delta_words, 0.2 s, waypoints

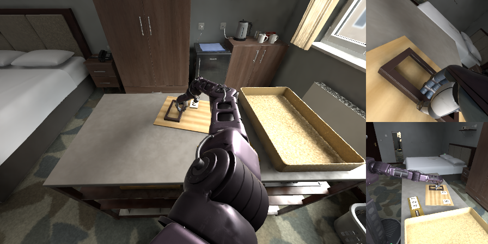R -7 532 619, 0 100 -1, -97 0 22, 11, tips 13 29 104, 20 52 106, 6 52 105, -8 34 53, -18 33 49. Base. Head -61 46. Camera 1380, 0 72 70, 100 0 0

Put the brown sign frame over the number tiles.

R up 4 close 11t501514495i499491497m499492497r500500499l501500499 B500500500
